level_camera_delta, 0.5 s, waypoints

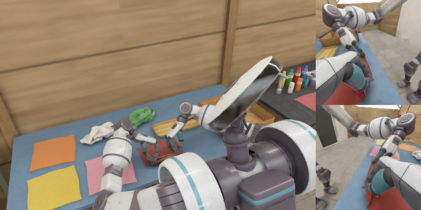R 70 1035 1092, 16 91 -39, -93 0 -38, 0, tips 21 49 153, 29 63 154, 4 59 154. L -76 1040 1034, 17 90 -41, -92 0 -39, 0, tips 21 -53 150, 27 -69 154, 7 -68 154. Base. Camera 1898, -2 55 84, 100 4 0

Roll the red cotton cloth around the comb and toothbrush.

R497497512491500495500t505532485i500479490m502490494 L494498510493500498500t504477490i502521490m500509496 B500500500
